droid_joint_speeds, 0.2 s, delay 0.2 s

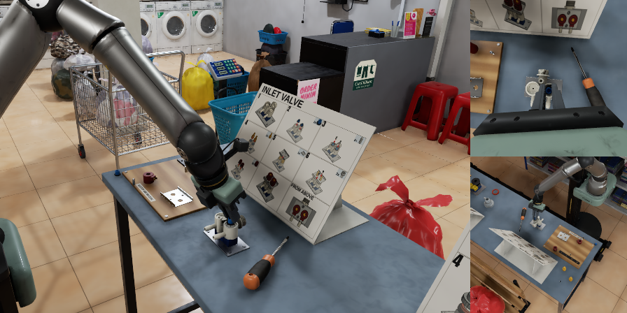R joints 91 34 -37 110 66 39 88, -182 -511 74, 8 -43 -90, -98 -18 0, 12. Torso joints 514. Base. Camera -825 -73 582, 74 -51 -43, -56 -83 3

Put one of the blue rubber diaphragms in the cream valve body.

[-0.01, -0.01, 0.00, 0.02, 0.01, -0.02, -0.01, 0.94, 0.000, 0.000, 0.000, 0.00]
